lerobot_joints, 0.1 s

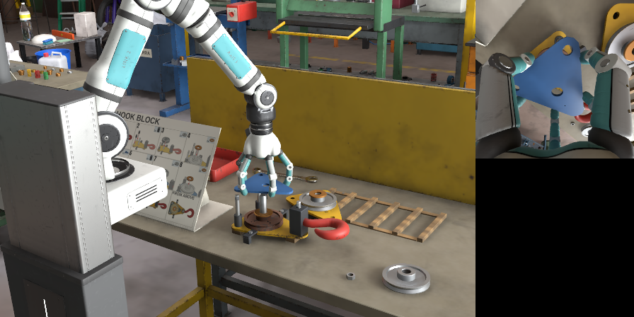R joints 28 19 123 0 37 61, 439 -204 135, 0 0 -100, 2 -100 0, 108, tips 0 -63 147, 64 -18 147, 36 49 147, -36 50 147, -65 -17 146. Torso joints 697. Base. Camera -907 -1144 833, 74 57 -35, 59 -80 -4
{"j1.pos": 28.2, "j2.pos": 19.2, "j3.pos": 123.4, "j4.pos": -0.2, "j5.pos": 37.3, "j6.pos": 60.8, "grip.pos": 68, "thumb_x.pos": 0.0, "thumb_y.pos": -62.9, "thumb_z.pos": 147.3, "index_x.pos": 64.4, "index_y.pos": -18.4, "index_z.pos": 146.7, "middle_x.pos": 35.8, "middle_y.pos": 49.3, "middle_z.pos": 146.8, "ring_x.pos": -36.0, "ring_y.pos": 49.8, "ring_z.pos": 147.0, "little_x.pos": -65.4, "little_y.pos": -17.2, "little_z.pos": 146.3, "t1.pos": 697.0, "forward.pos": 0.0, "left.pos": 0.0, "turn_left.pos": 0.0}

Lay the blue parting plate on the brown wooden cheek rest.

{"j1.pos": 28.6, "j2.pos": 22.2, "j3.pos": 116.2, "j4.pos": -0.3, "j5.pos": 41.5, "j6.pos": 55.4, "grip.pos": 59, "thumb_x.pos": 0.0, "thumb_y.pos": -39.0, "thumb_z.pos": 144.7, "index_x.pos": 48.9, "index_y.pos": -19.5, "index_z.pos": 146.6, "middle_x.pos": 25.8, "middle_y.pos": 37.5, "middle_z.pos": 145.5, "ring_x.pos": -25.8, "ring_y.pos": 37.4, "ring_z.pos": 145.8, "little_x.pos": -53.1, "little_y.pos": -17.1, "little_z.pos": 146.4, "t1.pos": 697.1, "forward.pos": 0.0, "left.pos": 0.0, "turn_left.pos": 0.0}
